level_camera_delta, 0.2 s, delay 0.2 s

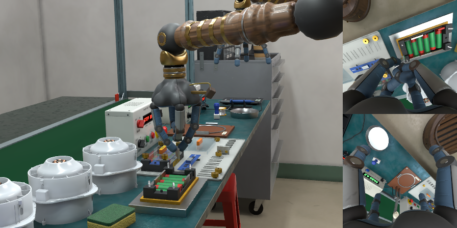R 295 151 1984, 0 100 0, -32 0 -95, 195, tips 0 -110 179, 109 0 179, 0 109 179, -109 0 179. L 8 314 1220, 1 100 -4, 16 -5 -99, 0, tips 0 -14 154, 10 0 179, 0 25 113, -11 0 180. Base. Camera 426, -1 18 98, 100 3 0

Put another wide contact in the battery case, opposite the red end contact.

R500500500500500500500t500500500m500500500r500500500 L454502412503533498500t500498499i495500497m500501500r505500497 B500500500
